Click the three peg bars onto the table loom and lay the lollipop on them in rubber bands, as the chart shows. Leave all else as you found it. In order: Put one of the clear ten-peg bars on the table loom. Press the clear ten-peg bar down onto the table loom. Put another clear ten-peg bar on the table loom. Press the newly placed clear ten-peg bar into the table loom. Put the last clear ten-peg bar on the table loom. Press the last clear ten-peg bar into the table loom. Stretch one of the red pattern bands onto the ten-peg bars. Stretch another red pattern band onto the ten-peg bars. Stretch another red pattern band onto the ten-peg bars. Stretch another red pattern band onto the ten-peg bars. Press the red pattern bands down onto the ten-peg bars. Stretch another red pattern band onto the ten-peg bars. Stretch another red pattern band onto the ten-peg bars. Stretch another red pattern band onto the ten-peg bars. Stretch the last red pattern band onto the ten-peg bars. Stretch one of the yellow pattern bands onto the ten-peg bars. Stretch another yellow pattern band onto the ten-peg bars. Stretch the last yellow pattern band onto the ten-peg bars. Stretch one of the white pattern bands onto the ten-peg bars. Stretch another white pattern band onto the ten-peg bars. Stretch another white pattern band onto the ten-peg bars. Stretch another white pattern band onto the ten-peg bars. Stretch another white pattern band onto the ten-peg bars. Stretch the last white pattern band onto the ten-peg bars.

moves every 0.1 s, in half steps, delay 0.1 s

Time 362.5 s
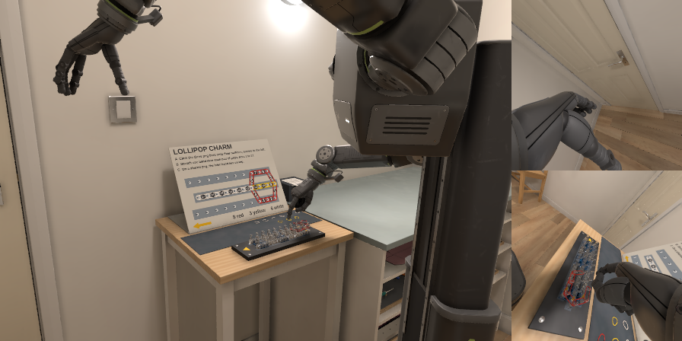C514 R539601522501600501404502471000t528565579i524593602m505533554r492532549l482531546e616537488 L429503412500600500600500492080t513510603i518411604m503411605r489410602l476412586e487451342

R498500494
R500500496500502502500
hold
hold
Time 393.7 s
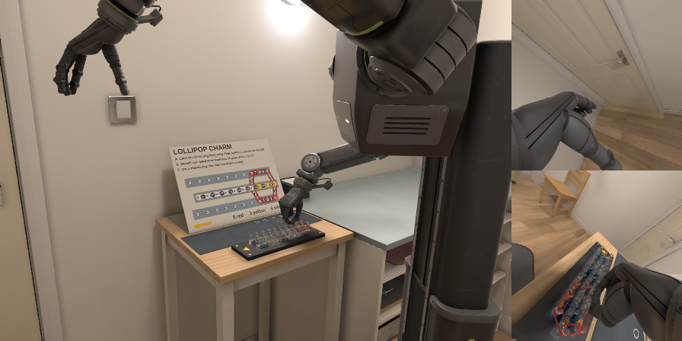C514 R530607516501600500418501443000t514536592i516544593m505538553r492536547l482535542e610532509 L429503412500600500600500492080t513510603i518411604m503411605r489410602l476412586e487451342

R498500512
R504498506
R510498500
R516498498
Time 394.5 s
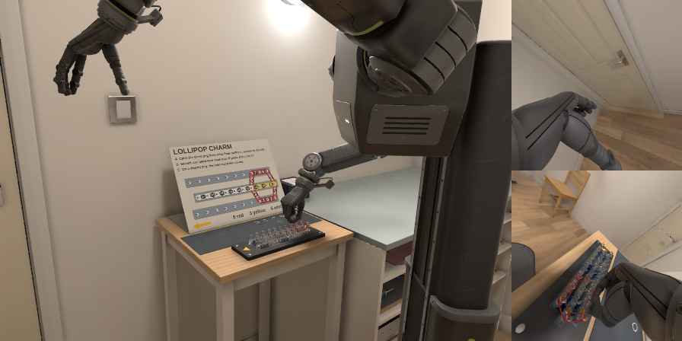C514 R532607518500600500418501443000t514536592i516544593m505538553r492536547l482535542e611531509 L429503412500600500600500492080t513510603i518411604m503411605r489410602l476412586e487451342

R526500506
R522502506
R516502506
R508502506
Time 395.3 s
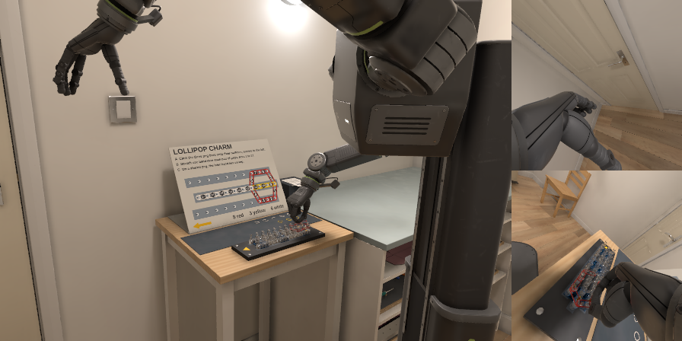C514 R536607520501600500418501443000t514536591i516544593m505538553r492536547l482535542e613529508 L429503412500600500600500492080t513510603i518411604m503411605r489410602l476412586e487451342

R492494514500502500500
R494492514500514502500
R494492510500526502500
R496496504500536500500
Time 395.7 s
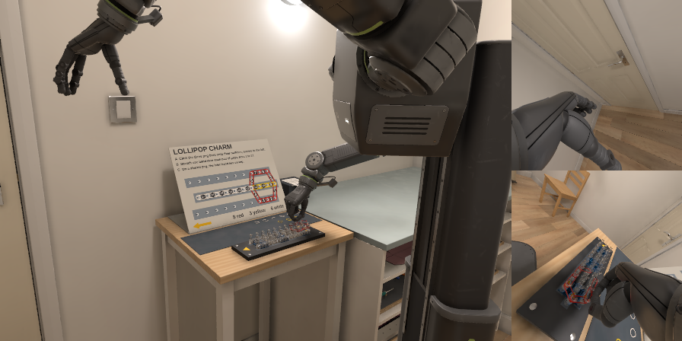C514 R535607523500600500417501444000t514536592i516544593m505538553r492536547l482535542e612530509 L429503412500600500600500492080t513510603i518411604m503411605r489410602l476412586e487451342

R500502498500540500500
R502504492500540500500
R504506490500538500500
R502504490500526500500
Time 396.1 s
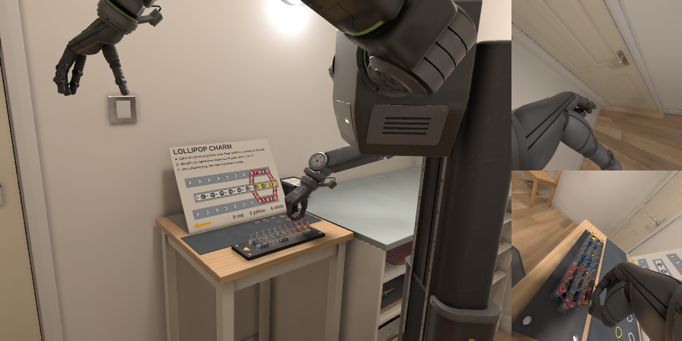C514 R534607523501600500407500463000t514536592i516544593m505538553r492536547l482535542e614531504 L429503412500600500600500492080t513510603i518411604m503411605r489410602l476412586e487451342

R502504494
hold
R502502500
hold
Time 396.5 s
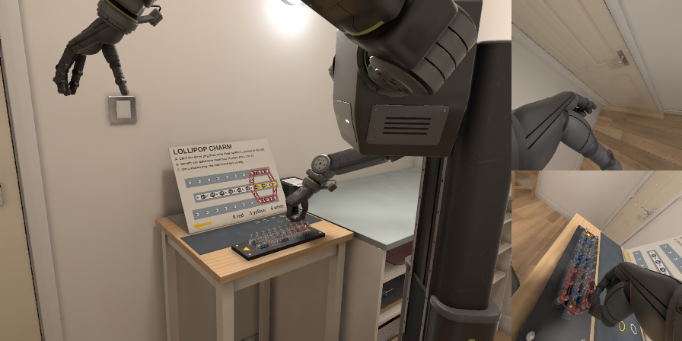C514 R534608522501600500403501474000t514536592i516544593m505538553r492536547l482535542e615532501 L429503412500600500600500492080t513510603i518411604m503411605r489410602l476412586e487451342

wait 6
R500500496t501506496i501493495m500500501r500500501l500500501
R496500494t501500498i501500497m500499504l501498502
R494498490t501493499i500506499m500499505r500499504l501499504
R492498488t500491499i499509499m500499508r500498504l500499504
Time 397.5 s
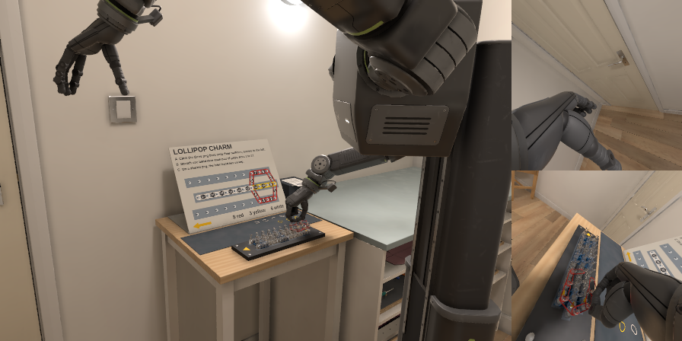C514 R534608522501600500403501474000t514535591i516544592m505537555r492536548l482534544e615532501 L429503412500600500600500492080t513510603i518411604m503411605r489410602l476412586e487451342

R494496486t500491500i498509500r500499504l500499504
R498494484t500495500i498508500m500500505l500500502
R502492486i499505500m500500502r500500502
R506494488l500500501
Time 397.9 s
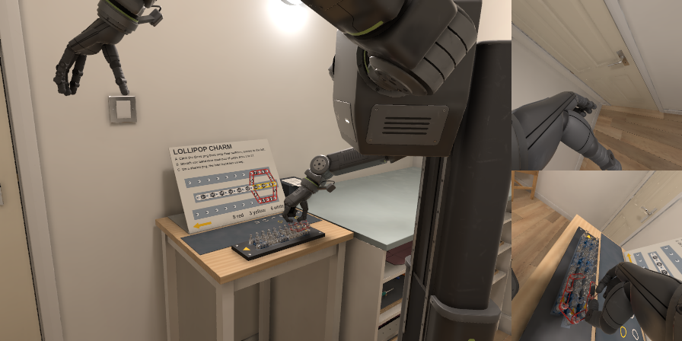C514 R533607520501600500403501474006t515526590i515553591m505536562r492535552l482533548e615533500 L429503412500600500600500492080t513510603i518411604m503411605r489410602l476412586e487452342

R508494488i500500501r500500502
R508494490i500497500l500500501
R506490492i500497500l500500501
R504484496r500499501
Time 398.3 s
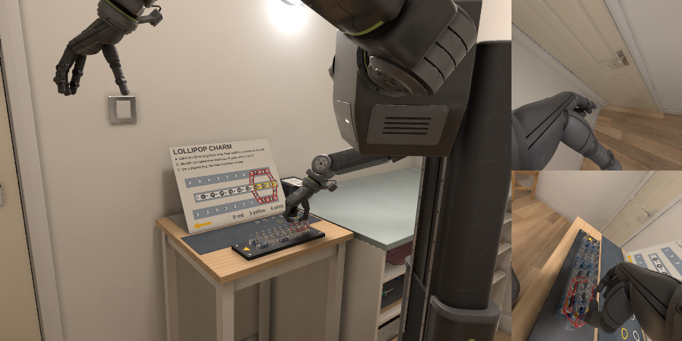C514 R533606518501600500403501474007t515526590i515554592m505536562r492535554l482533549e616532499 L429503412500600500600500492080t513510603i518411604m503411605r489410602l476412586e487452342

R502474498t500501500i500499500e506502484
R500468498l501500501e504510472
R502472500e501514468
R502478498e500512474
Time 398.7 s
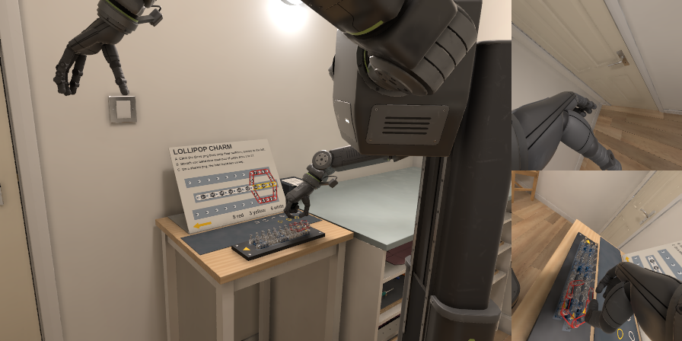C514 R534602518501600500403501474005t515526590i515553592m505536562r492534555l482533550e617532497 L429503412500600500600500492080t513510603i518411604m503411605r489410602l476412586e487451342

hold
hold
hold
hold
hold
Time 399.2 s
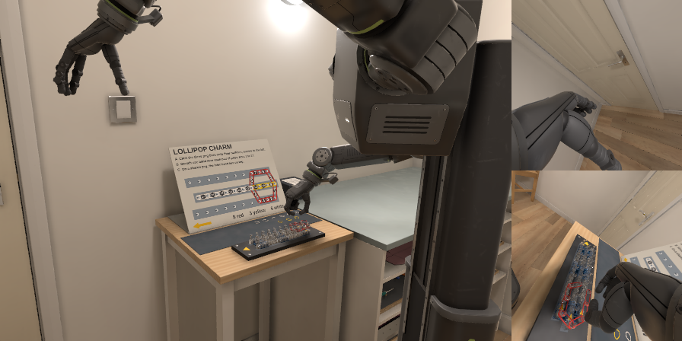C514 R534601518501600500403501474005t515527590i515553592m505536562r492534555l482533550e617533493 L429503412500600500600500492080t513510603i518411604m503411605r489410602l476412586e487451342

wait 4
Rt503501501i500503502m500500501
Rt520511502i498514507m499501512r500500504l500499501
Rt535525496i501544505m498525538r499508529l499500514
Rt537539484i503556495m498569537r495543546l494517533
Rt521546474i508550485m499586514r494579529l486552532
Rt501541472i507528484m500568490r495581500l484566511
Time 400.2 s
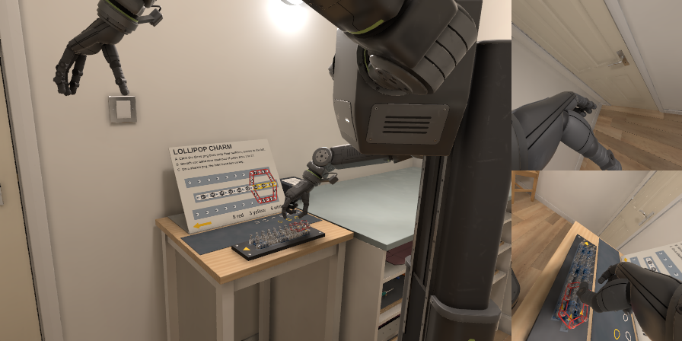C514 R534601518501600500403501474015t548546589i514591599m504556599r491540583l482533564e617533494 L429503412500600500600500492080t513510603i518411604m503411605r489410602l476412586e487451342

Rt491526482i505511490r497552481
Rt492510493i503503497m500507495l496523489
Rt495498505i502494506m500480512r500497502l500505497
Rt494491512i502488511m501433511r502455518l503481510
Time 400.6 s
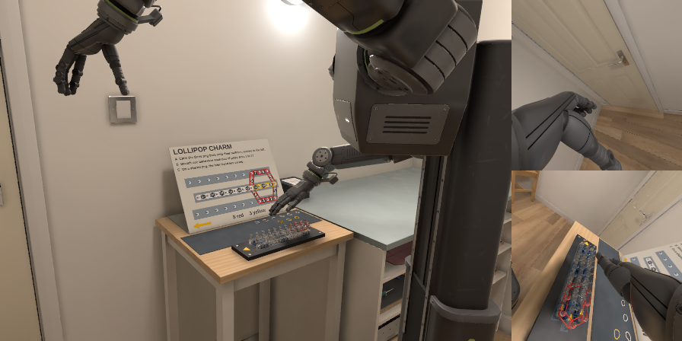C514 R534601518501600500403501474023t550586562i522619583m503624590r485620584l466598577e617533494 L429503412500600500600500492080t513510603i518411604m503411605r489410602l476412586e487451342

Rt488485515i502478516m501413478r505418499l510446505
Rt481484512i502483511m501432454r506421464l514435478
Rt483489506m500471455r507453451l511453460
Rt489495502i500493503l507483464
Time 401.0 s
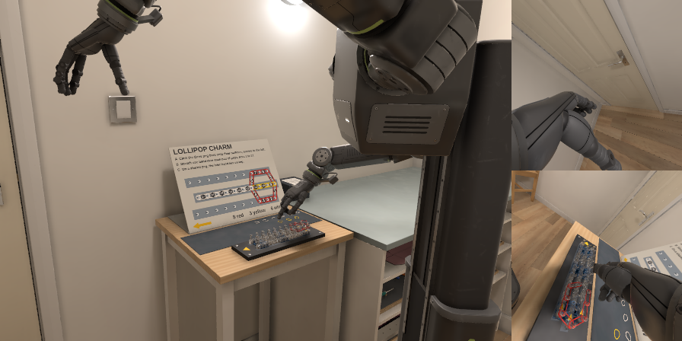C514 R534601518501600500403501474000t538573578i524600598m504537579r489543587l475548583e617533494 L429503412500600500600500492080t513510603i518411604m503411605r489410602l476412586e487451342

Rt497497500i499495503
Rm500501495r499500495l501501495
R502498502502498500500t500498500i500498501r499501496
R504498506502494498500e498504500
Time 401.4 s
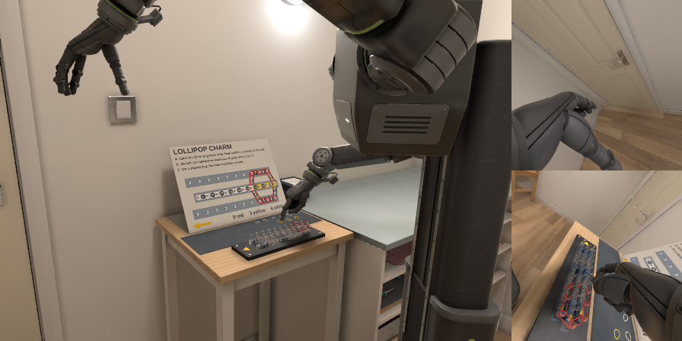C514 R534601518501600500403501474000t528567579i524593602m504533557r492531552l482531547e617533493 L429503412500600500600500492080t513510603i518411604m503411605r489410602l476412586e487451342

R510498512504486496500e494506506
R516496520504474492500e490504520
R522496528506466488500e489498532
R525496532506462486500e485500534
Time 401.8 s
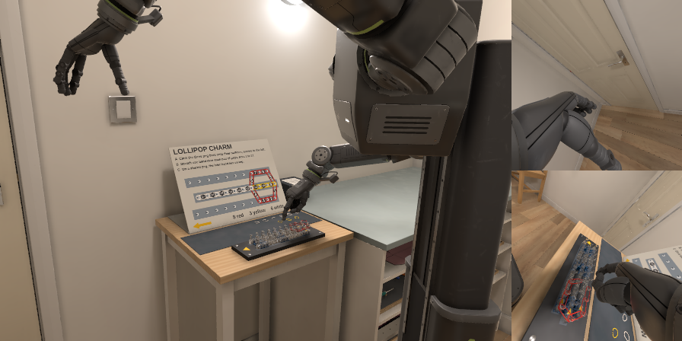C514 R535600519503600502405503467000t527566579i524592602m504534554r491532549l482532546e616534495 L429503412500600500600500492080t513510603i518411604m503411605r489410602l476412586e487451342

R525496532506464488500e485500532
R520498526506470490500e486498530
R516502520504478492500
R510510510502486494500
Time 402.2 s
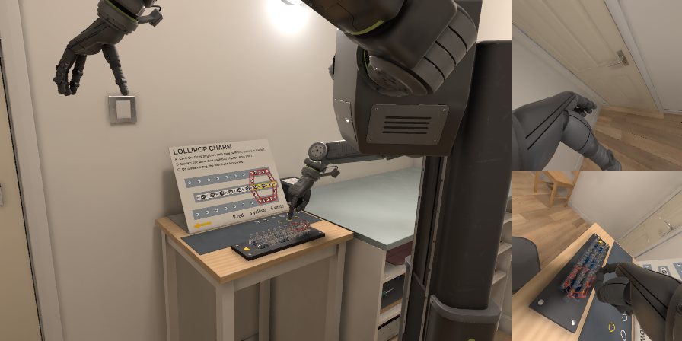C514 R539600525509599506415511449000t527566579i524592602m504534554r491532549l482532546e614534500 L429503412500600500600500492080t513510603i518411604m503411605r489410602l476412586e487451342

R508516504502492496500
R504520500
R502520500
R500518502
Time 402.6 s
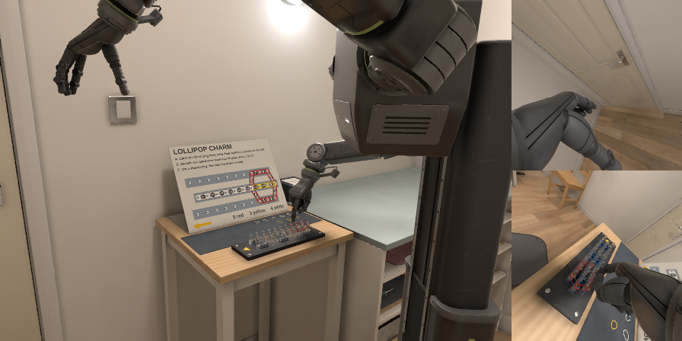C514 R540602526511599508418514444000t527566579i524592602m504534554r491532549l482532546e613534502 L429503412500600500600500492080t513510603i518411604m503411605r489410602l476412586e487451342

R496512504
R490506508
R486502508
R482500504
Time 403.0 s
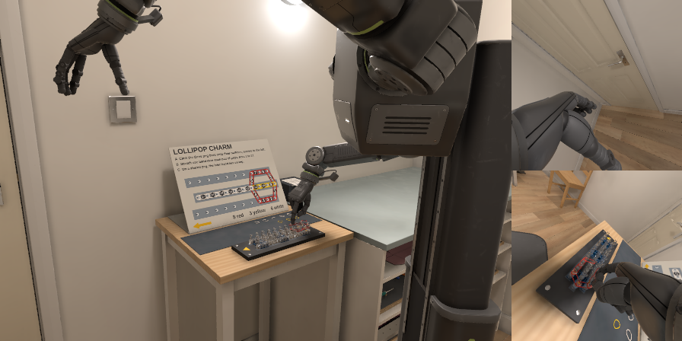C514 R539605527511599508418514444000t527566579i524592602m504534554r491532549l482532546e611535503 L429503412500600500600500492080t513510603i518411604m503411605r489410602l476412586e487451342

R482500496
R482500490i499501500
R486500484
R490502480
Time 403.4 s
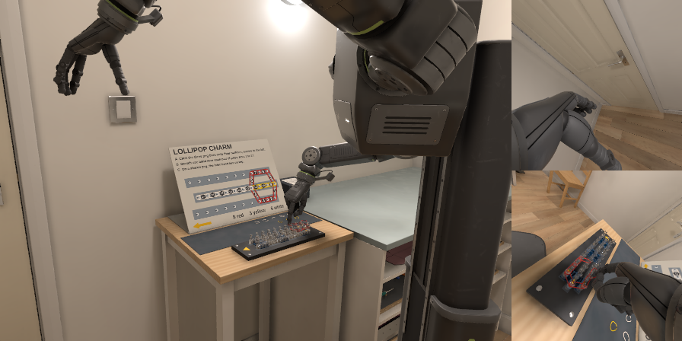C514 R537605528511599508419514444000t527566579i525591602m504534554r491532549l482532546e609536504 L429503412500600500600500492080t513510603i518411604m503411605r489410602l476412586e487451342

R494502484i499503499
R498504492
R502502502
R506502510
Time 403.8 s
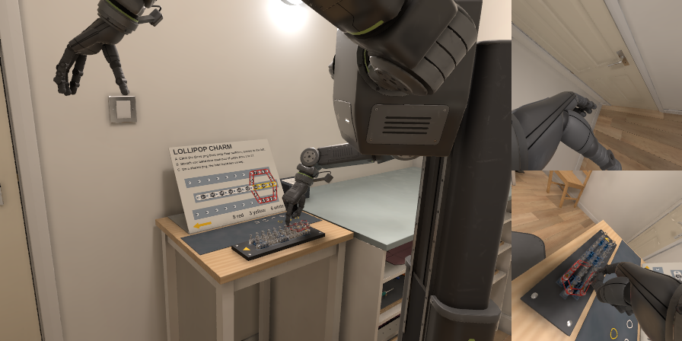C514 R535606525511599508419514444000t527566579i524590603m504534554r491532549l482532546e609537504 L429503412500600500600500492080t513510603i518411604m503411605r489410602l476412586e487451342

R510500514i500504498
R516500514i500505498
R520498510
R522498502i499504498
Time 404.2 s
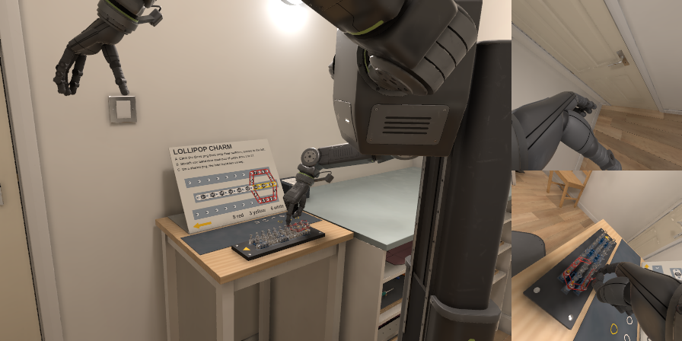C514 R536606527511599508419514444000t527566579i524591602m504534554r491532549l482532546e609536504 L429503412500600500600500492080t513510603i518411604m503411605r489410602l476412586e487451342

R520496496
R518496490i499502499
R512486490
R508474492
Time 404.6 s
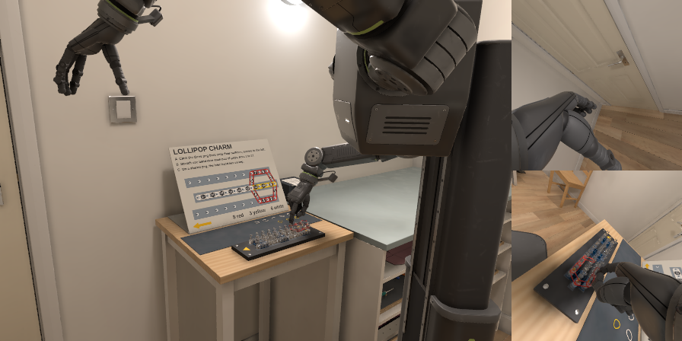C514 R539606527511599508418514444000t527566579i523594601m504534554r491532549l482532546e611535503 L429503412500600500600500492080t513510603i518411604m503411605r489410602l476412586e487451342

R504464494500502500500i502501500
R500462492498504502500
R494472488498512506500i501498501
R488486480496522508500
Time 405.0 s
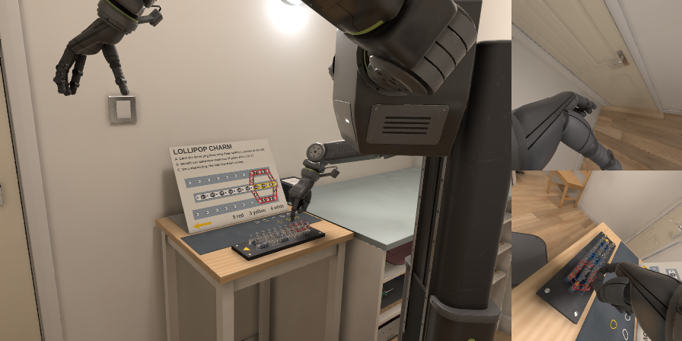C514 R540602527511599508418514444000t527566579i524595601m504534554r491532549l482532546e613533502 L429503412500600500600500492080t513510603i518411604m503411605r489410602l476412586e487451342

R482496472494530512500i500498501
R477502466494536514500
R479504466494536514500
R481506468494534512500
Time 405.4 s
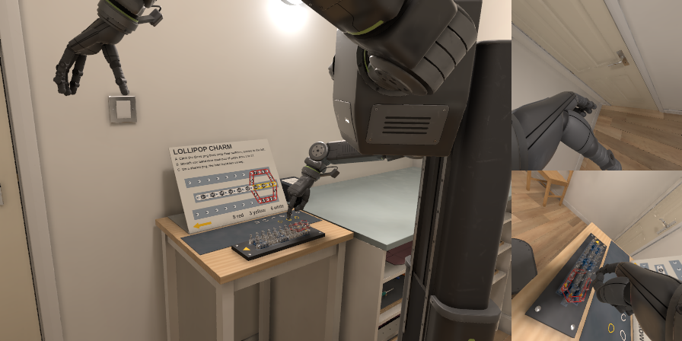C514 R537600523506600504410508457000t527566579i524593602m504534554r491532549l482532546e615535496 L429503412500600500600500492080t513510603i518411604m503411605r489410602l476412586e487451342

R486504476496526510500
R490504484496518508500
R496500490e502500488
Re504496498
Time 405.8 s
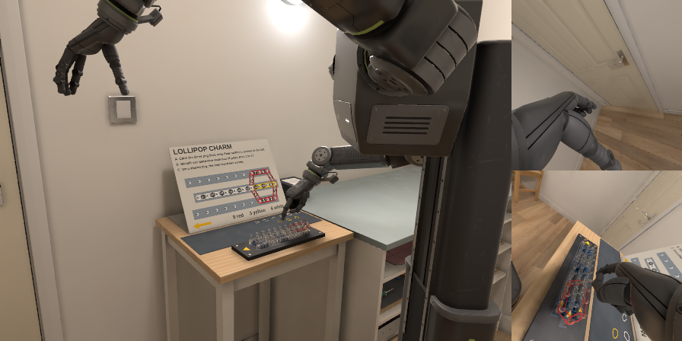C514 R534600518501600501404501473000t527566579i524593602m504534554r491532549l482532546e615538488 L429503412500600500600500492080t513510603i518411604m503411605r489410602l476412586e487451342

R502500498500502500500
hold
hold
R500498498
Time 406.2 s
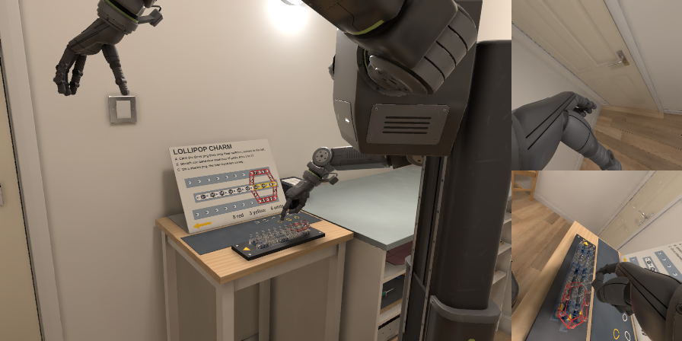C514 R533601518500600500403500475000t527566579i524593602m504534554r491532549l482532546e615538488 L429503412500600500600500492080t513510603i518411604m503411605r489410602l476412586e487451342

hold
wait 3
Rt500498502i499500500
Rt499486514i496499501m500500502
Rt495463525i492498501m501501504r500500501
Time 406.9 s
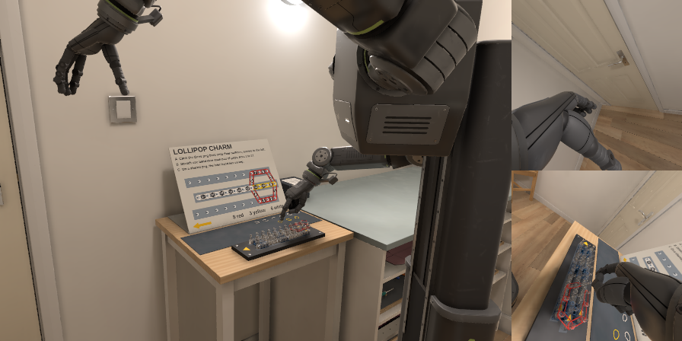C514 R533601518500600500403500475000t527566579i524593602m504534554r491532549l482532546e615538488 L429503412500600500600500492080t513510603i518411604m503411605r489410602l476412586e487451342

Rt490437524i492497502m501501506r500501503l501500501
Rt488438512i493497501r500502505l500501503
Rt489455501m500502505
Rt493477496i497499500
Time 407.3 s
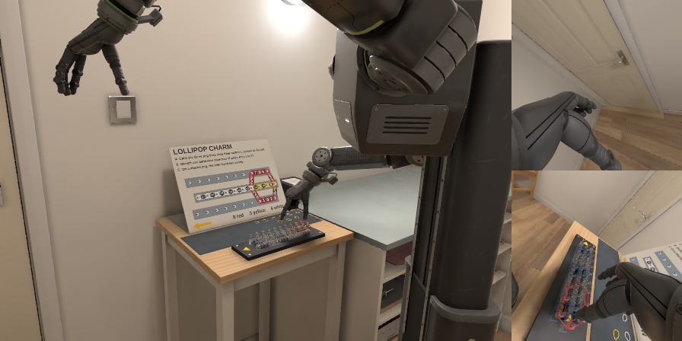C514 R533601518500600500403500475046t517504607i515590604m505535559r491533553l482532548e615538488 L429503412500600500600500492080t513510603i518411604m503411605r489410602l476412586e487451342

Rl501500501
Rr500500501l501500501
R502500500t500503501i500492502
R504500506500496500500t500508501i500487495
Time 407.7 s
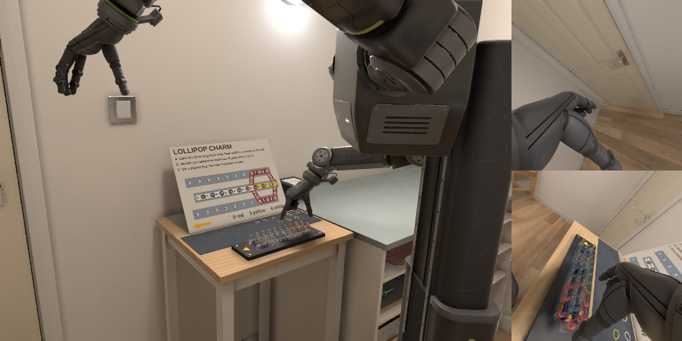C514 R533601518500600500403500475061t513490603i513589604m505537562r491533555l482532550e615538488 L429503412500600500600500492080t513510603i518411604m503411605r489410602l476412586e487451342

R508500514500490500500t500511497i500484490
R515502532498480500500t500512492i500488487
R521504548498470498500t500511488i501490491
R523506564496462498500t500510489i501490496
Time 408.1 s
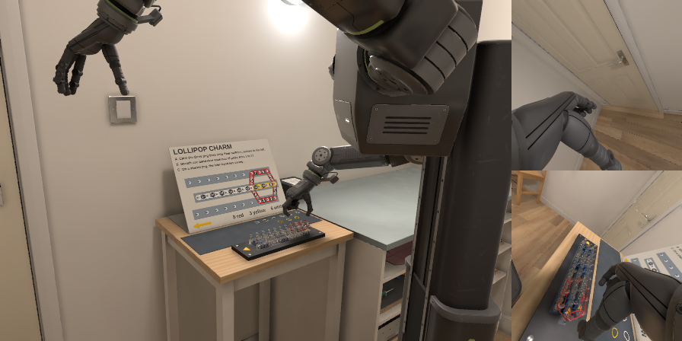C514 R534601520500600500405500470040t513501602i513571595m505537562r491533555l482532550e615537491 L429503412500600500600500492080t513510603i518411604m503411605r489410602l476412586e487451342

R525506570496456498500t501511493i501490499
R527506576496454498500t501511497i501489500
R529504576496452498500t501509499i501490500
R527502574496454498500t501510499i501495500e457470589
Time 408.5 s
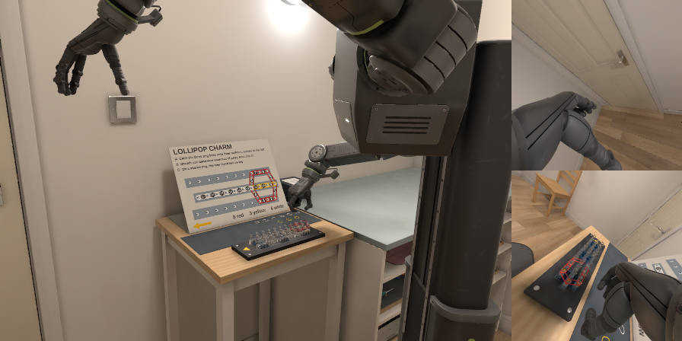C514 R539602533502600497416500445019t514516591i514558592m505537562r491533555l482532550e611534504 L429503412500600500600500492080t513510603i518411604m503411605r489410602l476412586e487451342

R525504570496456496500i501496500e455458595
R525510564498460496500t500506500i500498500e453454591
R523516558498466496500t500499500i500498499e451464577
R519526546498476498500t500498499i501495498m500500499r500501499l500501499e453478557
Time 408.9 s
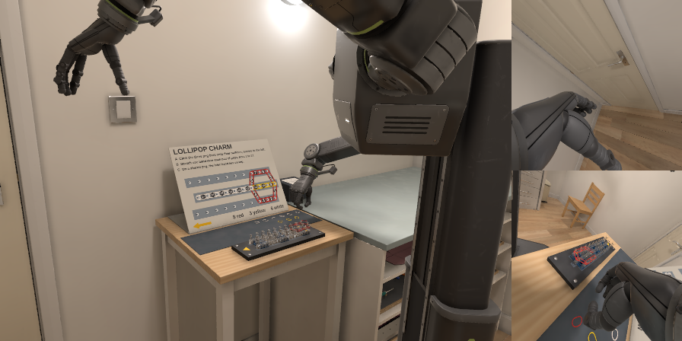C514 R543604544504600496432500426008t514525591i515553592m505537562r491533555l482532550e604529519 L429503412500600500600500492080t513510603i518411604m503411605r489410602l476412586e487451342

R515534536500486500500t500501500i500499500m500500501r500500501l500501500e457496537
R510534524t500500499i500499500e466502523
R508528514502498500500t500504499i500498499m500500499r500500499l501500499e476504514
R506516506t500503500i499501500m500501500r500501500l501500501
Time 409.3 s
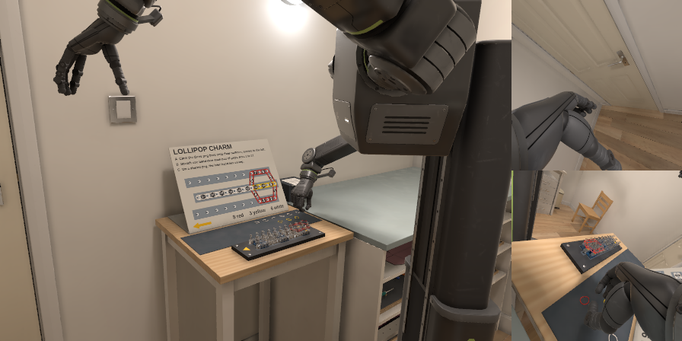C514 R545609550505600495439499421007t514524590i515551591m505536562r492533556l482533550e597527526 L429503412500600500600500492080t513510603i518411604m503411605r489410602l476412586e487451342

Rt500502500i500499500m500500499r500500499l501500500
Rt500501501i499502501m500500501r500500501l500500501
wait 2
Ri500501500
hold
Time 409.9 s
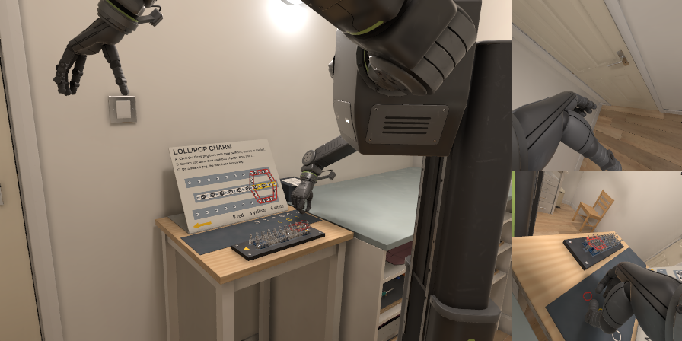C514 R545611551505600496439500421005t514526591i515552592m505537562r492534556l482533550e595527527 L429503412500600500600500492080t513510603i518411604m503411605r489410602l476412586e487451342

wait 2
R502508496
R502518494t500503499i500497499m500500499r500500499l500500499
R502528492t500502500i500498500m500500501r500500499l500499500
R500530492t500501499m500500501
R500526492t501503499i501497499m500500499r500500499l500500499
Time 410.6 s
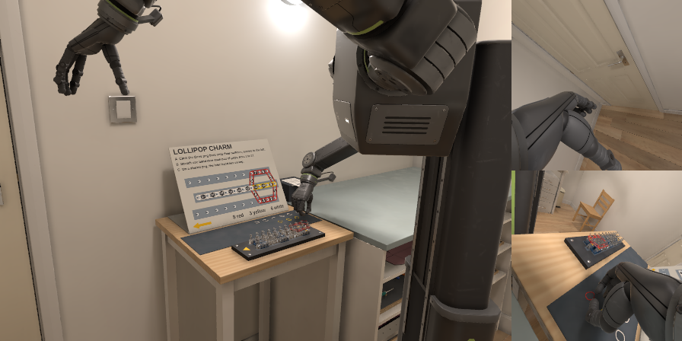C514 R545614550505600496439500421003t514528590i515551591m505536562r492534555l482533550e594528527 L429503412500600500600500492080t513510603i518411604m503411605r489410602l476412586e487451342

R500520494t500499500i500499500m500501500r500500501l501500500
R502512492500504498500t500501499i500497499m500500499r500501500
R500504488500510498500t500500501i500500501m500500501r500500501l500500501
R500500488500520500500t500501500i500499500
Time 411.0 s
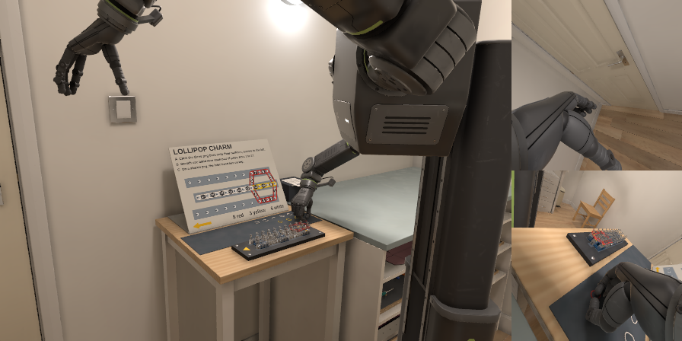C514 R545618549505600495439499421002t515529590i515549591m505537562r492534555l482533550e593531526 L429503412500600500600500492080t513510603i518411604m503411605r489410602l476412586e487451342

R500498488502532500500t500504499i500497499m500500498r500500498l500500498
R502498490502540500500t500501500i500501501m500500501r500500501l501500500
R502498490500546500500m500500501r500500501
R502500490500548502500m500500501r500500501l500500501
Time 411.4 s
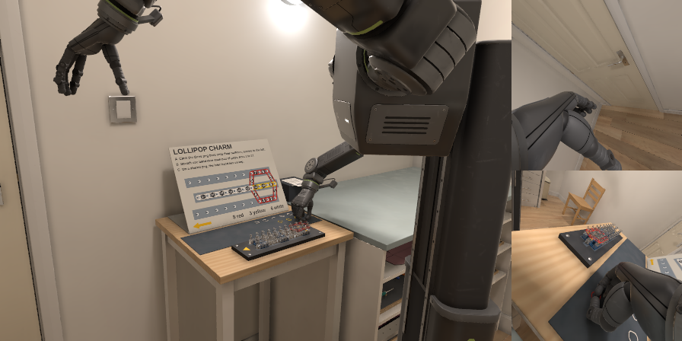C514 R545618548505600495427500431000t515531589i516547591m505536561r492534554l482533549e597531523 L429503412500600500600500492080t513510603i518411604m503411605r489410602l476412586e487451342

R500500492500550502500e534498471
R498500492500550500500e534496471
R496498492500548500500i499502501
R496498492500548500500
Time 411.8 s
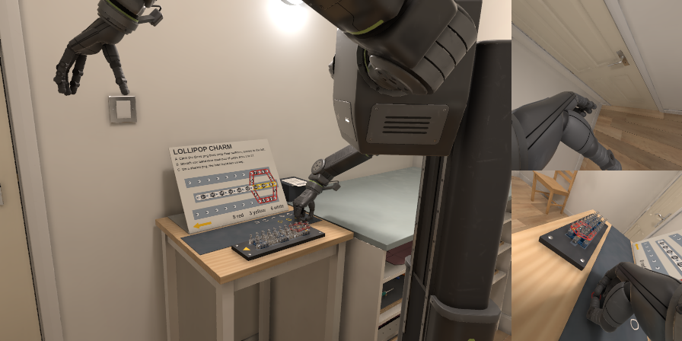C514 R545618547504600493411500454000t514530590i516547591m505536562r492534555l482533550e602531518 L429503412500600500600500492080t513510603i518411604m503411605r489410602l476412586e487451342

R496500492502548502500i499502501
R498500494502550502500i499502501
R496500496500548502500i499503502
R496498496500546500500
